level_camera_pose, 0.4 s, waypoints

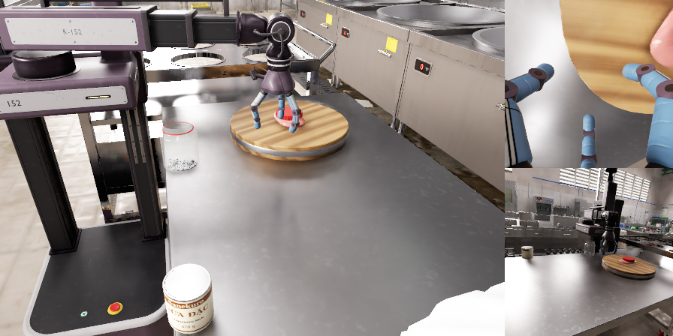R 67 418 965, 0 100 0, 96 0 26, 93, tips 0 -55 146, 47 27 147, -47 27 146. Camera 529, 0 51 86, 100 0 0
R517604491500600500596500526093t500500500i500500500m500500500

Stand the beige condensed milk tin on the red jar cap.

R504604452500600500596500526094i501501500m499500500
